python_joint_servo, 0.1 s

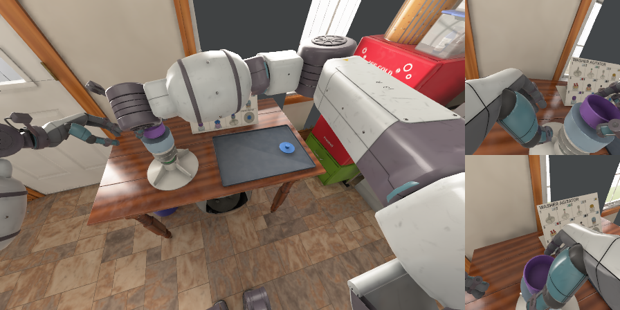R joints 114 21 -94 115 40 -92 147, 711 127 1032, 34 44 -83, 76 -65 -4, 64, tips 21 0 153, 21 115 154, 9 54 92. L joints 47 43 -4 109 72 -69 37, 724 269 1002, 1 -70 -71, -100 -1 0, 40, tips 21 -28 153, 30 -88 154, 6 -88 154. Torso joints 453. Base. Head -17 51. Camera 202 -23 1404, 60 -19 -78, -30 -95 0
right.servo_j([1.997, 0.369, -1.648, 1.999, 0.704, -1.603, 2.567])
right.gripper.move(0.064)
right.move_thumb(0.021, 0.000, 0.153)
right.move_index(0.021, 0.115, 0.154)
right.move_middle(0.009, 0.054, 0.092)
left.servo_j([0.815, 0.753, -0.078, 1.897, 1.250, -1.203, 0.641])
left.gripper.move(0.040)
left.move_thumb(0.021, -0.028, 0.153)
left.move_index(0.030, -0.088, 0.154)
left.move_middle(0.006, -0.088, 0.154)
torso.move(0.453)
base.move(0.000, 0.000, 0.000)
head.move(-0.303, 0.895)

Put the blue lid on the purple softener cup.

right.servo_j([2.005, 0.369, -1.646, 2.000, 0.713, -1.605, 2.566])
right.move_index(0.021, 0.116, 0.154)
right.move_middle(0.009, 0.055, 0.092)
